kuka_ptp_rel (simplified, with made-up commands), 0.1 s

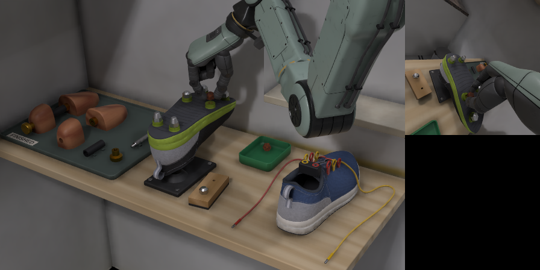R joints 45 23 91 33 -94 -69, 565 -318 985, 8 -13 -99, 86 50 0, 4, tips 19 39 148, 21 71 150, 8 54 76, -14 51 68. Torso joints 754. Camera -183 850 1647, 48 -73 -49, -85 -53 -4

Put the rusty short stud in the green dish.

PTP_REL {A1 0.01, A2 0.11, A3 0.35, A4 0.02, A5 -0.39, A6 0.25}
GRIP(0.0)
